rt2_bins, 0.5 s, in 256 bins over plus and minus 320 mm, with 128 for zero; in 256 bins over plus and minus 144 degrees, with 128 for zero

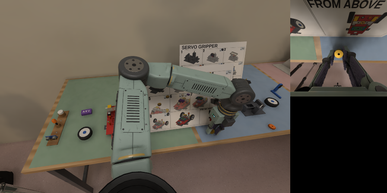R 505 -371 34, 0 0 -100, 2 -100 0, 23. Base. Head -8 45. Camera 237 -11 573, 70 -10 -71, -14 -99 0

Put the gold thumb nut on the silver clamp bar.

0 128 128 139 128 128 128 230 128 128 128 128 128
